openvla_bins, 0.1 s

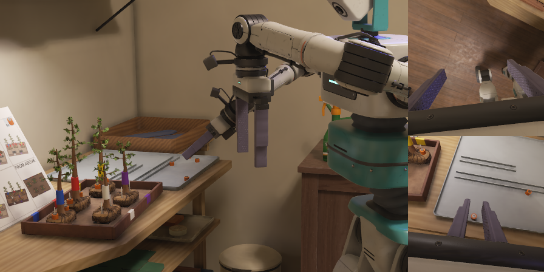R -46 53 2071, -70 62 35, 29 -20 94, 25. L 100 37 1432, 2 98 20, -21 -19 96, 128. Base. Camera 559, -2 -98 -20

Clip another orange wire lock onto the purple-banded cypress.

125 133 131 128 128 128 50 128 128 128 128 128 128 255 128 128 128
